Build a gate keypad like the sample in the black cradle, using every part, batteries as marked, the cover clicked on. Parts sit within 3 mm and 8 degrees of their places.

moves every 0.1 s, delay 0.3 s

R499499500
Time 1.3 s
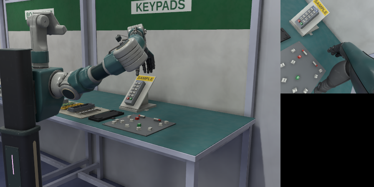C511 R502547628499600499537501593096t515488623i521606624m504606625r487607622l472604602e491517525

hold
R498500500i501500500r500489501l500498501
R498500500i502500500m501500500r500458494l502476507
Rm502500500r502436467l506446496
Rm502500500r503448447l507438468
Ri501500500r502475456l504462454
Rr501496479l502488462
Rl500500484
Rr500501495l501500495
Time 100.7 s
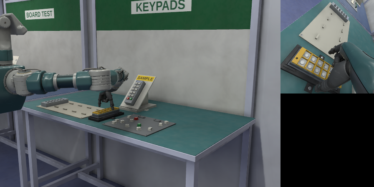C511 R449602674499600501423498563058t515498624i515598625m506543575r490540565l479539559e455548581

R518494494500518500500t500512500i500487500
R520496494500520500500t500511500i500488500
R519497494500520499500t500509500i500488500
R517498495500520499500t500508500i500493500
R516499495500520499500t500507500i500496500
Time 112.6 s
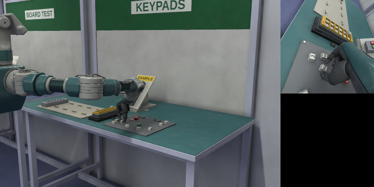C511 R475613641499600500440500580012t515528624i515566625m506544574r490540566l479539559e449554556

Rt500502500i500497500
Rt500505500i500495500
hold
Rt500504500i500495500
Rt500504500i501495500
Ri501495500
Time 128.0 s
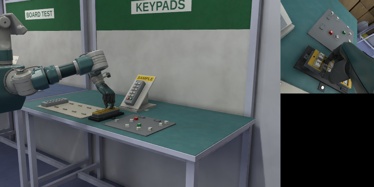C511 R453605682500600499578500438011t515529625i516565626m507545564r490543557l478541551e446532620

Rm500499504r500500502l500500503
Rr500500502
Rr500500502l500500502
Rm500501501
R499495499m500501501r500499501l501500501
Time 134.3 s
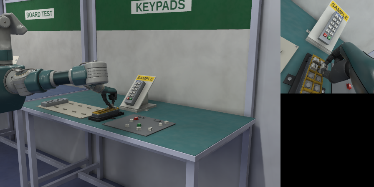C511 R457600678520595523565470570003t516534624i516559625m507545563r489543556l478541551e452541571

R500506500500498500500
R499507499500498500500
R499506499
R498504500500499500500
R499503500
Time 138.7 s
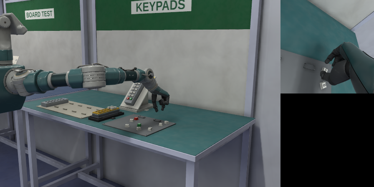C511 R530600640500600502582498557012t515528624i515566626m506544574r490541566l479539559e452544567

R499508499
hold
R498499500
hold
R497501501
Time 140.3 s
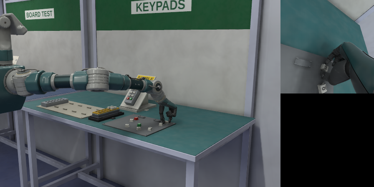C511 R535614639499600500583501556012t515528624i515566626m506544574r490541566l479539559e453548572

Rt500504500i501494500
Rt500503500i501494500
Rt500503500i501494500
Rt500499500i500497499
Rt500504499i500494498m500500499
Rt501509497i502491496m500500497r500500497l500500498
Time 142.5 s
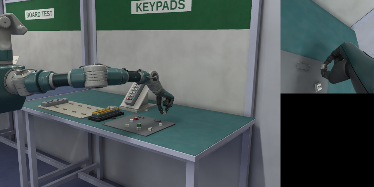C511 R526599642503600503581496559003t515533624i516558625m506545563r490542556l478541551e450543562

R441500526504495496500e496501490
R441501526504495496500e498500495
R441500526505495496500e500501500
R441500525505495496500e501499502
R441500525504495496500
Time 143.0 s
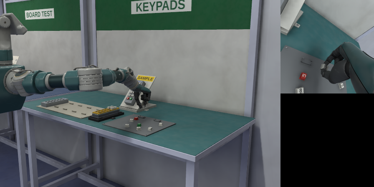C511 R496596656511599510575485565003t515533624i516558625m506545563r490542556l478542551e448544555

R442500526504495497500
R443500526504495497500
R449502523503496498500
R456505519503497498500e507495524
R470508513e505496520
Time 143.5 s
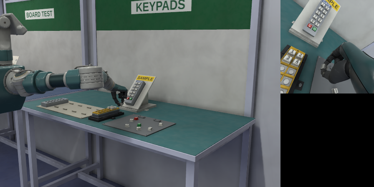C511 R465596670517597520568474569003t515533624i516558625m506545563r490542556l478542551e450543562

R482511507
R492508503500499500500t502511497r500501500
R497503500
hold
hold
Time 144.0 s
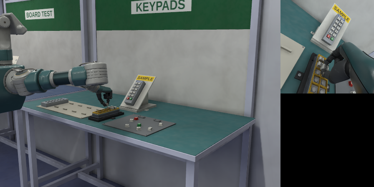C511 R449600677518596523564470571003t515533624i516558625m506545563r490542556l478542551e453542572

R499503500500501500500
R499506500501502500500
R499506500
R499505500500501500500
R499504500
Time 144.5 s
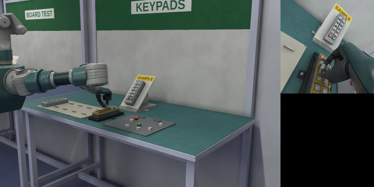C511 R449602677518595524565470570003t516533624i516558625m506545563r490543556l478542551e453543572

hold
hold
hold
Ri501490497
Rt501505499i501495499
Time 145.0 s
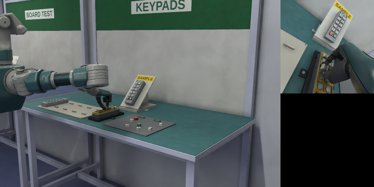C511 R449604677518595524566470569003t516533624i516558625m506545563r490543556l478542551e453544573

Rt500499500i501500500
Ri500501500
Rt500498500i500501500
Rt500498500i499502500
Rt500498500
hold
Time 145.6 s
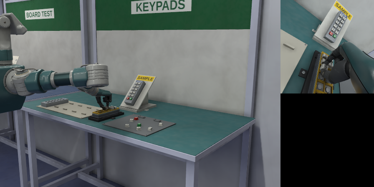C511 R449604677518595524566470569006t515532624i516560626m506545563r490543556l478542551e453543573

Ri500502500m500499503r500499502l500499502
Rt500501500
Rm500500502
Ri499502500m500500501r500500501
hold
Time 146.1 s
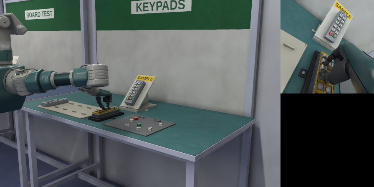C511 R449604677518595524566470569008t515530624i516562626m506544564r490542557l478541552e453543573

R499500500
Rm500500501r500500501l501500501
Rt500499500m500500502r500500502
Rl500500501
Rr500499501l500499501
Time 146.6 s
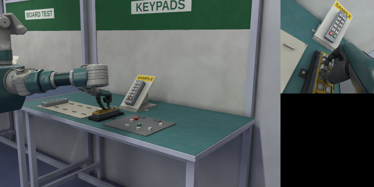C511 R449604677518595524566470569008t515531624i515564626m506544566r490542559l478541553e453544573

Rm500500501
hold
hold
hold
hold
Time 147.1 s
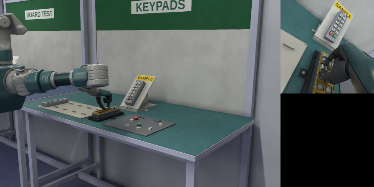C511 R449604677518595524566470569009t515530624i515564626m507544568r490541561l478540555e453544573

hold
hold
hold
hold
hold
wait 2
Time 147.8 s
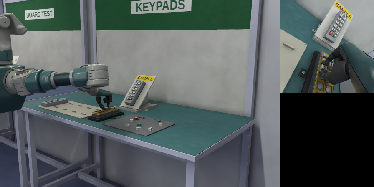C511 R449604677518595524566470569009t515530624i515564626m507544568r490541561l478540555e453544573

hold
R499491499
R502484497
R511483487499499501500m500500502r500500502l501500502
R522488475498499502500t500497500i500502500l501499502
R533493464497499502500i500503500m500501503l501499503
R538497458497498503500m500500502r500500502l500500502
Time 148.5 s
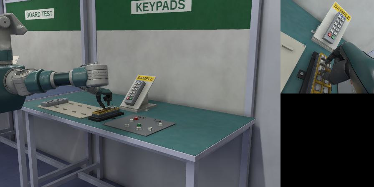C511 R450600676518595524565470570009t515530624i515564626m507544568r490541561l478540555e452543568

R540499456496498503500m500500502r500500502l500500502
R541499455495498503500m499500502r500500502
R541499456495497503500m499500502r500500502l500500501
R541499456495497504500m500500502
R541499455495498504500
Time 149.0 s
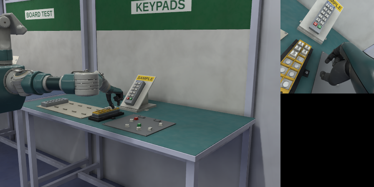C511 R469597655513598518565478573013t515527624i515567626m507544571r490541564l478539558e443551544

R541499455494498503500m500500501
R541500455494497503500
R541500456495497503500e496504497
R540502456495498503500e499503500
R538505459495498502500
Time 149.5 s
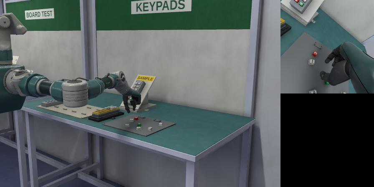C511 R492597631505599509562490578014t515527624i515567626m506544574r490541566l478539559e436556534

R530513467496498501500
R520522477497499501500
R510523487
R503518495499500500500
R499509499
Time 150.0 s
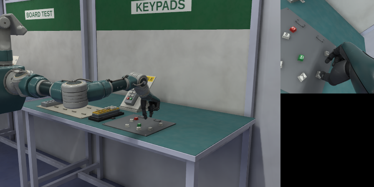C511 R512602611499600502559499580014t515527624i515567626m506544574r490541566l478539559e437556536

hold
hold
hold
R499499500
R498500501
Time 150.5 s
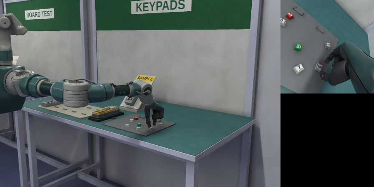C511 R514609608499600501559500581014t515527624i515567626m506544574r490541566l478539559e437556536

R495503503499498500500
R493506505499497499500
R494508505
R496508502
R497506500
R498504500
hold
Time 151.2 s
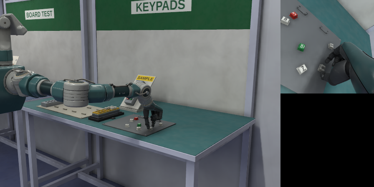C511 R512612610500600500557501582014t515527624i515567626m506544574r490541566l478539559e438556536

hold
Rt500502500i500496500
Rt500504500i500494500
hold
Rt500504500i501493499
Rt500503500i501494500
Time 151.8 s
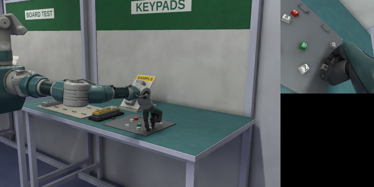C511 R512613610500600500557500582012t515528624i515566626m506544574r490541566l478539559e438556536

Rt500501500i501496500
Rt500503499i500496499
Rt501508498i501492497m500500498r500500498l501501498
Rt501512497i501490496m500500497r500500497
Rl501501497
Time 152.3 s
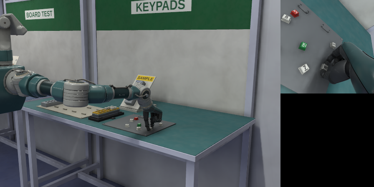C511 R512613610500600500557500582006t515530625i516560626m506544574r490541566l478539559e438556536

Rt501513496i502489496m500500497r500500497
Rm500500497r500500497l500500498
Rt501512497m500500497l500500498
R499498500t501511497m500500497r500500497l500500498
R498491500
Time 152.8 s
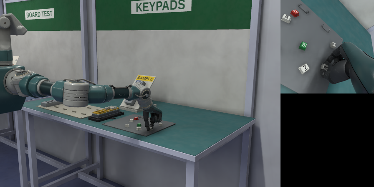C511 R512613610499600500557500582005t515532624i516559625m506544570r490541561l479540556e438556536

R498482501500502500500m500500497r500501497l500501498
R495472504499507501500
R491467509497513502500m500500497r500501498l500501498
R480468522496519503500
R470474534496525504500
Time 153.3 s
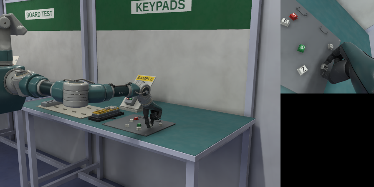C511 R511607611499600499561501579005t515532624i516559625m506544566r490541558l478541553e437556536

R464485541496529505500m500501498r500501499
R462494543497532505500
R462499543497533506500e520483536
R463500543498534507500e521479544
R463499542499534507500e519479548
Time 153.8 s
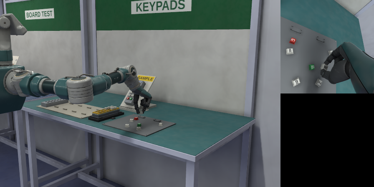C511 R496596627490599495590511543005t515532624i516559625m506545563r490542556l478541551e443551544

R463499541499534507500e516481550
R462500541500533507500e513484552
R461500542501533507500e509486552
R461500542502531507500
R462500540502528506500
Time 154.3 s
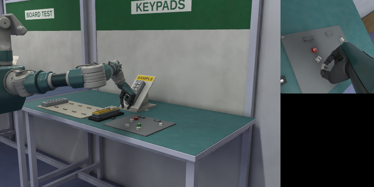C511 R476596650477597503596523483005t515532624i516559625m506545562r490542556l478541551e452541570

R466502535502523504500
R472505528502517503500
R482509518502511502500
R490511509501506501500
R495506504501503501500
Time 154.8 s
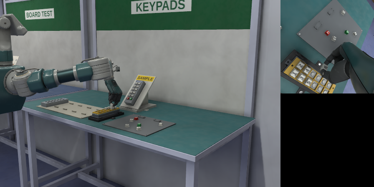C511 R457598670473595518575532443005t515532624i516559625m506545562r490542556l478541551e453538593

hold
R499499500
hold
hold
hold
R499503499e500499501
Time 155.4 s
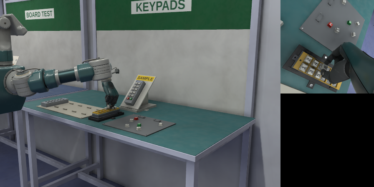C511 R455601673473594521571534439005t515532624i516559625m506545562r490542556l478541551e453539596

R499507499500501500500
R499507500
R499505500500501500500
R499503500t502512497
hold
hold
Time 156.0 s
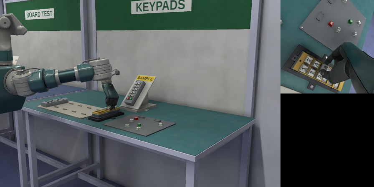C511 R455603673473594521570534438005t515532624i516559625m506545562r490542556l478541551e453540596

hold
Rt501506498i501495498
Rt499500500i500499500
Rt500499500i500501500
Rt500498500i500501500
Rt500498500i500502500
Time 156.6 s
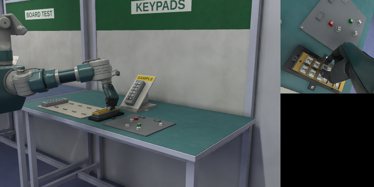C511 R455604673473594521570534438006t516531624i516559625m506545562r490542556l478541551e453540596

Rt500497500i499503500
Rt500497500
R498500500t500497500
Rt500497500
hold
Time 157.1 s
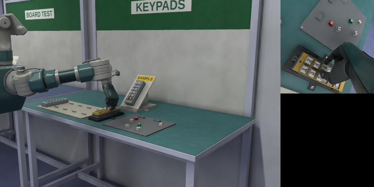C511 R455604673473594521570534437011t516528624i515563626m506545562r490542556l478541551e453540596

Rt500497500
hold
hold
hold
R499491499499498500500t499498501
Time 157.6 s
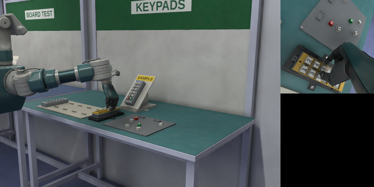C511 R455604673473594521570534437012t516527624i515563626m506545562r490542556l478541551e453540596

R502484496499495499500
R510483486499485498500t499501501i500501500m500499503r500499502l500499501
R518488474499474497500t499503500i500502500m500500504r500497503l501497503
R522493469499467496500m500499508r500498506l501498505e500501459
R522496470499464495500m500500505r500499504e498503458
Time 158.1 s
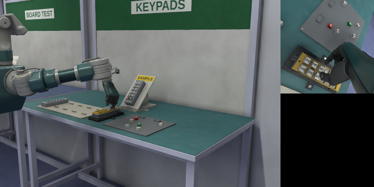C511 R457599670472594517577533445014t516525625i515563626m506545563r490542557l478541551e453538593

R520498472499463495500r500500503e496507458
R518499473499463495500m500500502r500500502l500500502
R517499474500463495500m500500502r500500502
R517499474501464495500m500500502r500500502l500500502
R516500474502464496500m500500502r500500502l500500502
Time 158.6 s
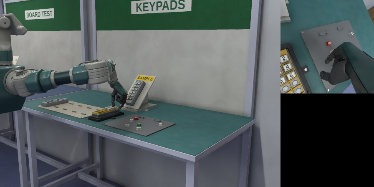C511 R469597654474597497597526503012t515528625i515566626m506544570r490540563l479539557e452541570

R516500475503463496500m500500502r500500502
R516499475503463496500
R516499474503463496500m500500502
R516499474504463497500
R517499473504463497500
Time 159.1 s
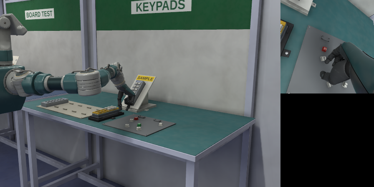C511 R480597640487598488574518565012t515528625i515566626m507544573r490540566l478539559e446549549

R518499473505464498500
R518500472505464499500
R519502470504463499500
R519505470504463500500
R518513472505464501500
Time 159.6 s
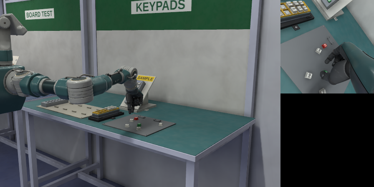C511 R490597626497600492517509598012t515528625i515566626m507544574r490540566l478539559e441553540

R516520476504467501500
R509522485503476500500
R503518494502486500500
R499510498500493500500
hold
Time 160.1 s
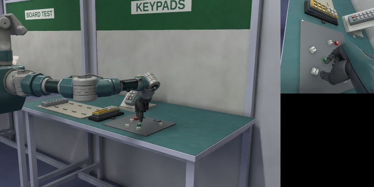C511 R500605613499600500459500591012t515528625i515566626m507544574r490540566l478539559e445553548

hold
Re500494501
hold
hold
hold
